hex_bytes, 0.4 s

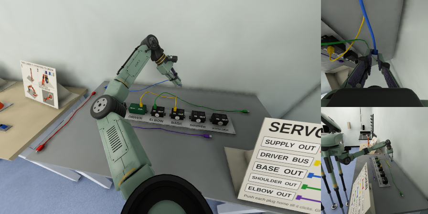R 102 347 579, 63 77 -4, 40 -28 87, 15. Base. Camera 501, 0 70 72, 100 0 0

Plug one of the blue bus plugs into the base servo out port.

69E73F7107639DCA65F31800800800
